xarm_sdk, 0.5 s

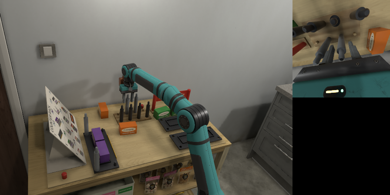R 864 304 127, 0 0 -100, -13 99 0, 45. Camera -411 613 985, 80 -28 -53, -26 -96 10
arm.set_servo_cartesian([864.3, 303.6, 126.8, 179.8, -0.3, -172.8])
arm.set_gripper_position(347)

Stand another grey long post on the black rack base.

arm.set_servo_cartesian([864.6, 303.2, 125.8, 179.8, -0.2, -172.8])
arm.set_gripper_position(111)
